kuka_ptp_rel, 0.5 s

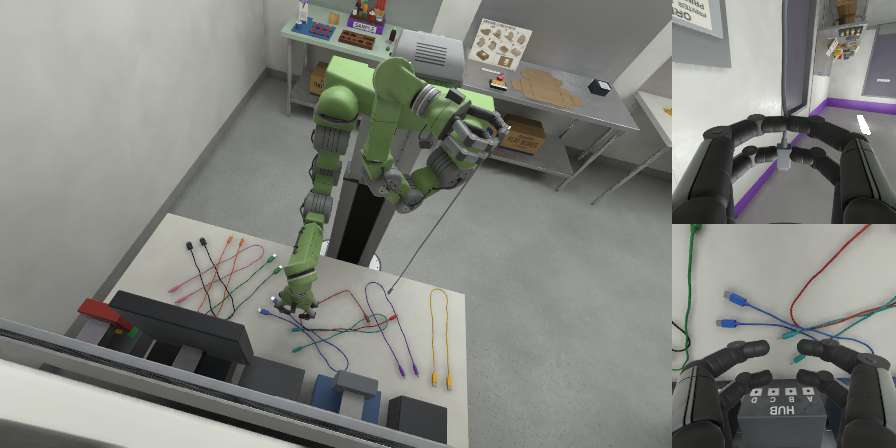R joints -4 -2 75 40 124 143 39, 556 -160 130, 5 0 -100, 0 100 0, 26, tips 18 -21 131, 18 21 131, -18 21 131, -18 -21 131. L joints -55 55 67 53 23 118 55, 385 155 781, 47 88 -7, -88 47 0, 0, tips 19 7 130, 18 -4 129, -18 -13 130, -18 14 130. Torso joints 738. Base. Camera 897 -86 1124, -59 -2 -81, -23 96 14

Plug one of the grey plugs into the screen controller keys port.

R: PTP_REL {A1 -0.26, A2 -0.13, A3 0.19, A4 0.03, A5 -0.22, A6 0.12, A7 0.11}
R: GRIP(26.1)
L: PTP_REL {A1 0.14, A2 -0.19, A3 0.32, A4 0.29, A5 0.22, A6 -0.19, A7 -0.19}
SET_base({forward 1.5, left -85.1, turn_left -0.14})
